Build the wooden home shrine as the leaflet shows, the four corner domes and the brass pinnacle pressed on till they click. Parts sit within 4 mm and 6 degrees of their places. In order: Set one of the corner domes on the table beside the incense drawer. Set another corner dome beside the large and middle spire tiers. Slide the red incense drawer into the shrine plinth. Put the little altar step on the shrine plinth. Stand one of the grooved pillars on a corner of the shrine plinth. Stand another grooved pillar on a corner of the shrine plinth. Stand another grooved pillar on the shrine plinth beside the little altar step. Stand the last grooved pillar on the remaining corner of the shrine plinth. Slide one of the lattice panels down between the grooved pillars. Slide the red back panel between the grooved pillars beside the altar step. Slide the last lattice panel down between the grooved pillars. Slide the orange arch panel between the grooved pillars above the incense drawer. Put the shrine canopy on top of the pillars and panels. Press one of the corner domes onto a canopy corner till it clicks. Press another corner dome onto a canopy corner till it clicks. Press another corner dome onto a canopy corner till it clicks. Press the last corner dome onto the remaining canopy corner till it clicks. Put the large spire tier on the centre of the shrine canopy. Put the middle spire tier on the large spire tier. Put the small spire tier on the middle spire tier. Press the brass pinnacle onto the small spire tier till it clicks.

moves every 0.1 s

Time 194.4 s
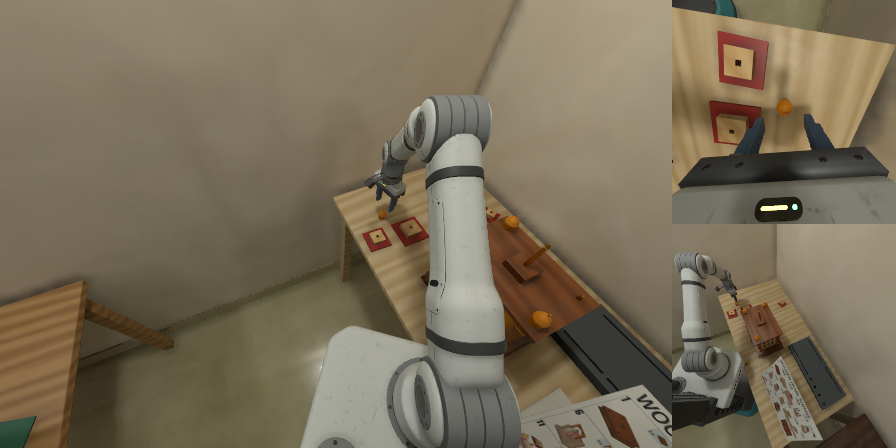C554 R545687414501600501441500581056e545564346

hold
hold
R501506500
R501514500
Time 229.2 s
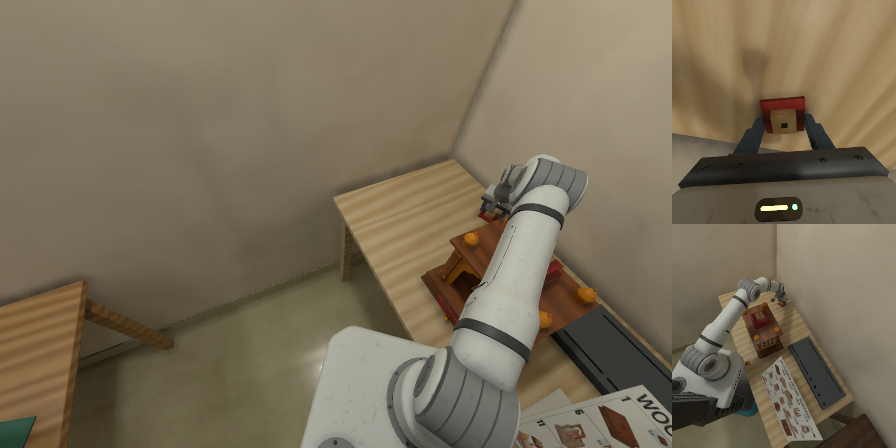C554 R652702415518597518429500571058e599593341

hold
R500500499
R500500499501500500460
R500500500501500500460
R500499500500500500460
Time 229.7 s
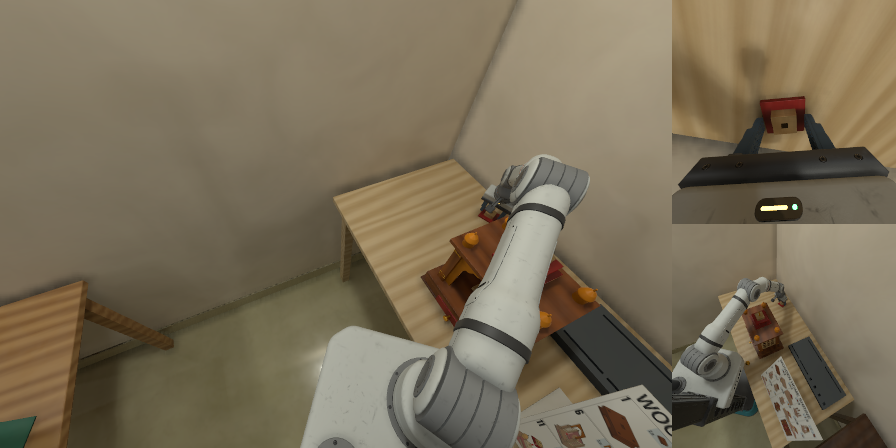C554 R652702415518597518429500571053e599592341

R500500500499500500460
R500500500500500500460
R500500500500500500465
hold
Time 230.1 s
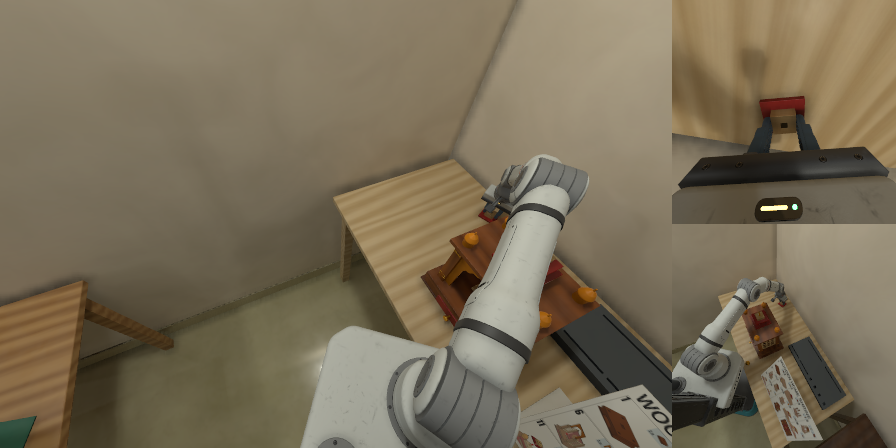C554 R652702415518597518429500571033e599593341

hold
R500498499
R498489497
R497477493
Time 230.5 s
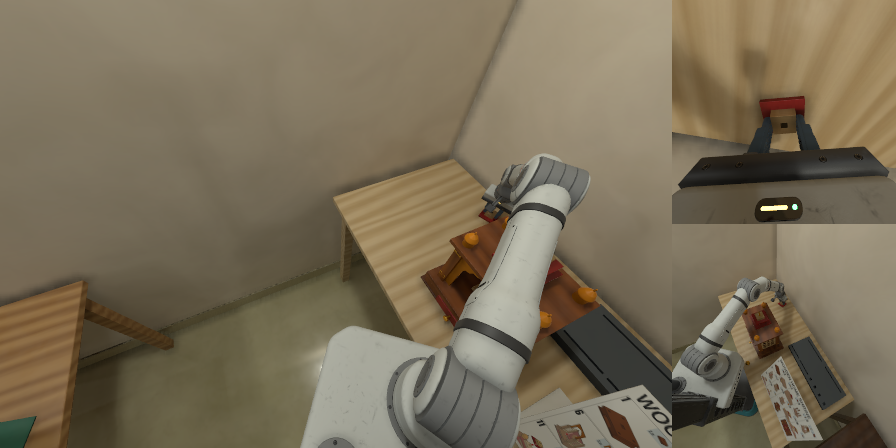C554 R651701415518597518429500571033e599591340

R493465485500502500500
R489457476500503500500
R486451471500504500500
R486449469500504500500
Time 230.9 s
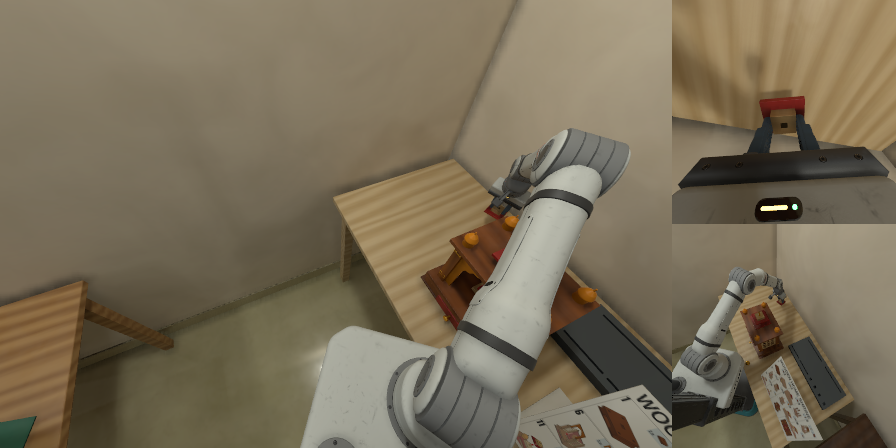C554 R647683406519596518432500573033e595570334

R486450469499504501500
R486450469499504501500
R486449469499504500500
R486449468500504500500
